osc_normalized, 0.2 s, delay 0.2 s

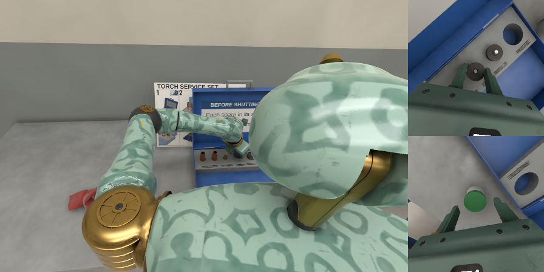R 552 -256 85, 0 -2 -100, 28 96 -1, 78. L 548 3 65, 32 -28 -91, -66 -75 0, 38. Base. Camera -31 118 688, 73 5 -69, 12 -99 5

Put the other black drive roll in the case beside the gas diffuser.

[0.000, 0.000, 0.000, 0.000, 0.000, 0.000, -0.43, -0.001, 0.001, -0.022, 0.000, 0.000, 0.000, 0.40, 0.000, 0.000, 0.000]
